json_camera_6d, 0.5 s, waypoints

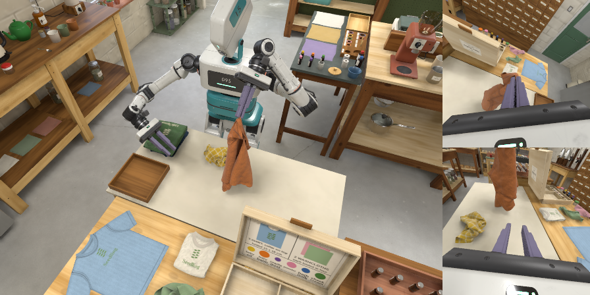R -242 16 1331, 73 68 4, -56 63 -53, 30. L 69 -121 1032, -34 94 5, -89 -30 -35, 3. Base. Camera 2018, 0 -64 -76
{"right": {"position": [-0.242, 0.016, 1.331], "rotation": [0.390, -0.368, -0.844, -0.562, 0.631, -0.535], "gripper": 0.030}, "left": {"position": [0.069, -0.121, 1.032], "rotation": [0.313, 0.164, -0.936, -0.886, -0.304, -0.350], "gripper": 0.003}, "base": [0.000, 0.000, 0.000]}

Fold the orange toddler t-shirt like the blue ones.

{"right": {"position": [-0.242, 0.016, 1.331], "rotation": [0.390, -0.367, -0.844, -0.561, 0.633, -0.534], "gripper": 0.030}, "left": {"position": [0.070, -0.120, 1.031], "rotation": [0.101, 0.110, -0.989, -0.920, -0.368, -0.135], "gripper": 0.004}, "base": [0.000, 0.000, 0.000]}
